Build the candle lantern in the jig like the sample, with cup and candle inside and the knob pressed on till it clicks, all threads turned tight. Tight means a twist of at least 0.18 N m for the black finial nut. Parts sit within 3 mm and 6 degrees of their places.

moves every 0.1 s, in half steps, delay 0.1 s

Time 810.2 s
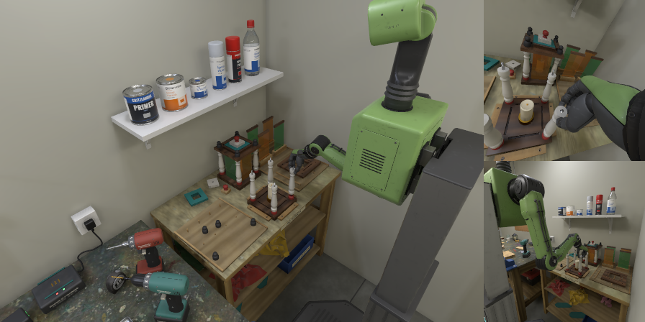C536 R548714527479598494471499596017t515530624i524564626m506560625r490538559e622683460

R500516500
hold
hold
Rt501511497i499494498m500496498
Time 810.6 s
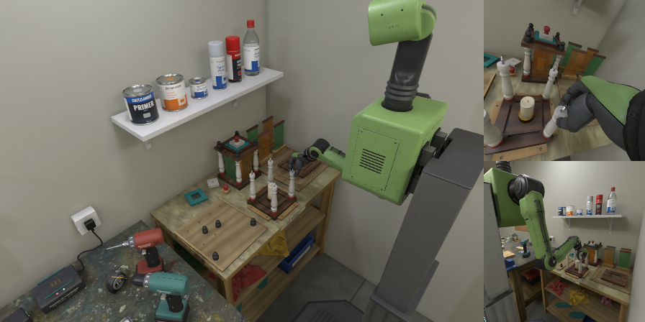C536 R548718527479598494471499596017t515530624i524564626m506560625r490538559e622683460

Rt500504499i500498499m500499499
Rt500499500i500501500m500501500
Rt500498500i500502500m500502500
Rt500497500i500503500m500503500
Rt500496500i500504500m500504500
Rt500493500i500506500m500510500r500501503
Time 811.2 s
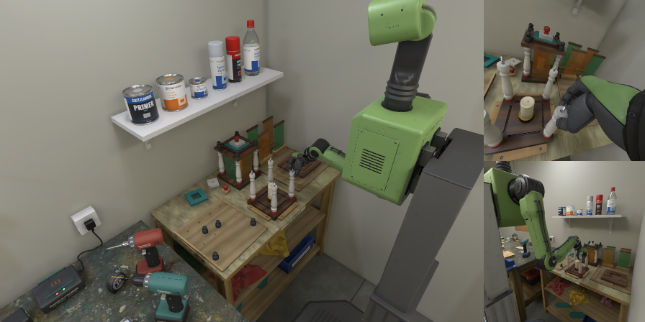C536 R548718527479598494471499596022t515528624i524566625m506562625r490538559e622683460

Rt500495500r500501504
Rr500502506
hold
Rr500501503
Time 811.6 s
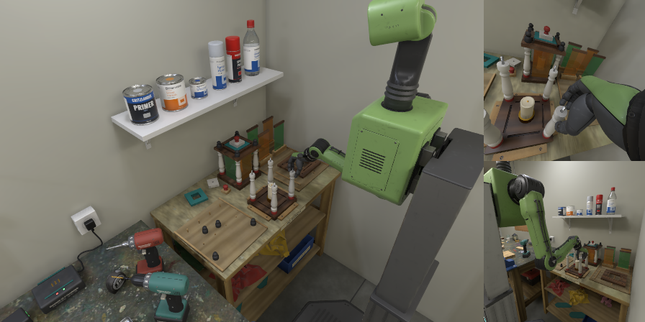C536 R548718527479598494471499596035t515522624i524572625m506571625r490539563e622683460

hold
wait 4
R500486500t500492500i500508500m500509500
R500472500t500486500i500514500m500515500
R500462500500502500500m500513500
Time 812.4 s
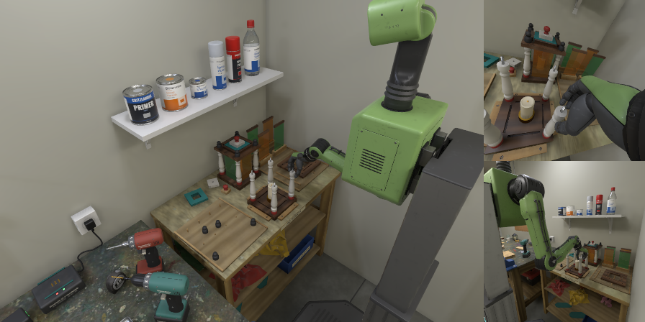C536 R548717527479598494471499596038t515520624i524573626m506574625r490540566e622683460

R500458500500502500500
R497444510500506502500
R491434524502512506500
R483440555503520512500
